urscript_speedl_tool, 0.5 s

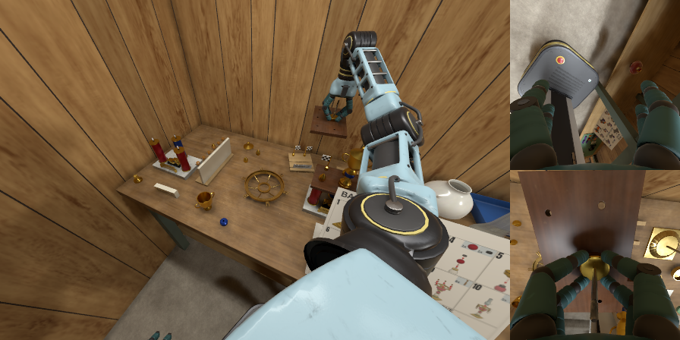R 301 315 608, 0 100 1, 95 0 -32, 14, tips 19 -15 130, 19 15 130, -19 15 130, -19 -15 130. L -257 665 -58, 20 92 33, 4 -35 94, 112, tips 19 66 131, 19 -66 131, -19 -66 131, -19 66 131. Base. Head -42 45. Camera 1374, 0 71 71, 100 0 0

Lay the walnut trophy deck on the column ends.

speedl(in_tool([0.001, -0.003, 0.001, 0.00, 0.00, 0.00]), a=5) # right
rq_move(255) # right
set_thumb([0.000, 0.000, 0.000]) # right
set_index([0.000, 0.000, 0.000]) # right
set_middle([0.000, 0.000, 0.002]) # right
set_ring([0.000, -0.001, 0.002]) # right
speedl(in_tool([0.002, 0.002, 0.001, 0.00, 0.00, 0.00]), a=5) # left
rq_move(0) # left
set_thumb([0.000, 0.000, 0.000]) # left
set_index([0.000, 0.000, 0.000]) # left
set_middle([0.000, 0.000, 0.000]) # left
set_ring([0.000, 0.000, 0.000]) # left
set_base([0.221, 0.172, 0.430])
set_head([0.00, 0.00])
